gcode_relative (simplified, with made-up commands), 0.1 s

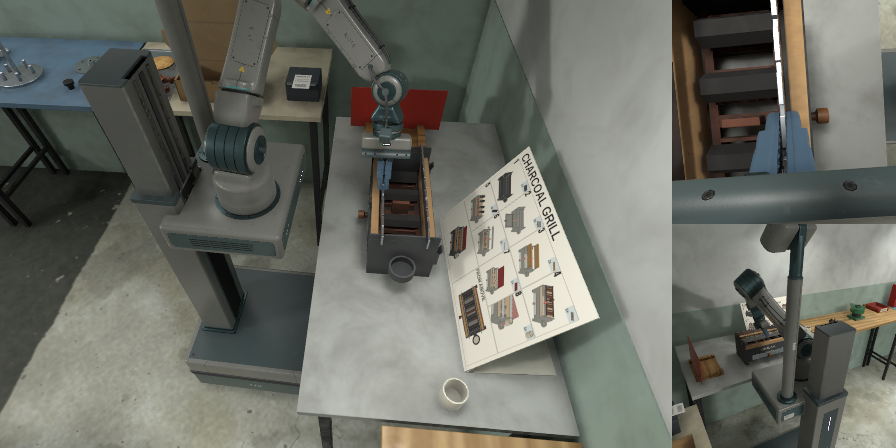R 399 25 163, 3 -38 -93, -100 -4 -1, 4. Base. Camera 373 -680 857, -8 63 -77, 99 12 0

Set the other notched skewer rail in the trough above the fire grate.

G91 G1 X0.0 Y0.0 Z0.0 A0.0 B0.0 C0.0 S0.0
